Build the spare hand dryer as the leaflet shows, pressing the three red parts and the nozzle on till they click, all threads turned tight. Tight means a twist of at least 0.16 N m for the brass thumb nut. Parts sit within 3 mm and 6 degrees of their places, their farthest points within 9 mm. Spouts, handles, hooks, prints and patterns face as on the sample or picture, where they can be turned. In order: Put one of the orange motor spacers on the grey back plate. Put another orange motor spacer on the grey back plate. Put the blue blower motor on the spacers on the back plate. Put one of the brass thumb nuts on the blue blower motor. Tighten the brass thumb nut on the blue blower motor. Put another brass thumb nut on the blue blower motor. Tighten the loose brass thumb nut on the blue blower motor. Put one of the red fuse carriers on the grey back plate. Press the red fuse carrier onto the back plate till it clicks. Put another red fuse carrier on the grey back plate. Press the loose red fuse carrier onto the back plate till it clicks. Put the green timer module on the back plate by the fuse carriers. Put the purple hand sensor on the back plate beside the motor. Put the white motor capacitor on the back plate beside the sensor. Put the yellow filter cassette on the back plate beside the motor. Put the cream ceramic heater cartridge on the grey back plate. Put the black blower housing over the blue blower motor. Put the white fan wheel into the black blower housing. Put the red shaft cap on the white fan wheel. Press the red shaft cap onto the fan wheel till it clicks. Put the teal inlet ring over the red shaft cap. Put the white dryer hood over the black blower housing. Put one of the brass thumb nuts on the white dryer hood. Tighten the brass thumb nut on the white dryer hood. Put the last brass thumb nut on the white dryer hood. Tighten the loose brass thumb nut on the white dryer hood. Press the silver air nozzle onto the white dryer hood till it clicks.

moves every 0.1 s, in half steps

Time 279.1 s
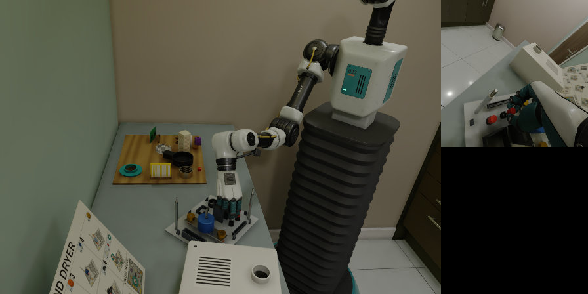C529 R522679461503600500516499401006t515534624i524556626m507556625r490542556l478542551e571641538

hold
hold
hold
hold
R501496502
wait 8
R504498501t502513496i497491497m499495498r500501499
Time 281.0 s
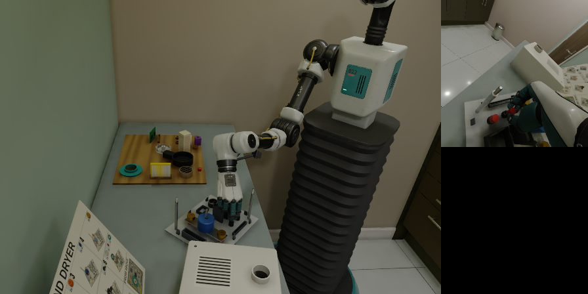C529 R522681461501600498516498401006t515534624i523556626m506556625r490543556l478542551e572642539

R502510501
R502510501
R502508501
R502508501
R502510501
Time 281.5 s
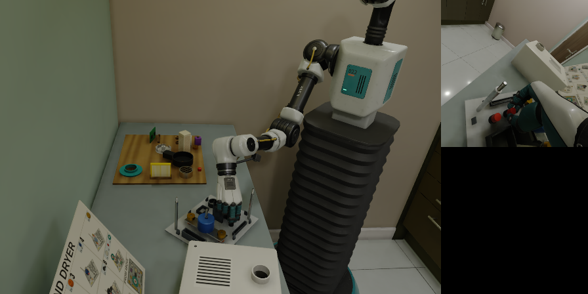C529 R522684461502600498516498401006t515534624i523556626m506556625r490543556l478542551e572642539

R502510501
R502510501
hold
hold
R502508501t501510497i499493497m500497498
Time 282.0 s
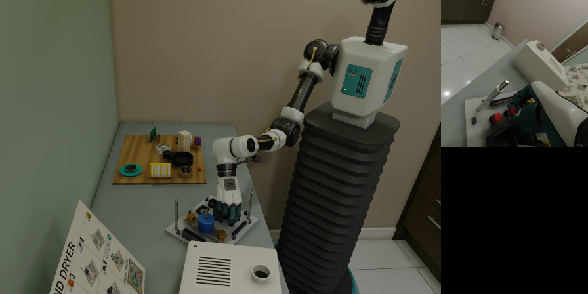C529 R522684461501600498516498401006t515534624i523556626m506555625r490543556l478542551e571642539

R502506501t500504499i500497499m500499499
R502498501t500499500i500501500m500501500
R502490501t500497500i500503500m500503500
R502482499t500495500i499505500m500505500
R505474497t500495500i500508500m500507500r500499502l500499503
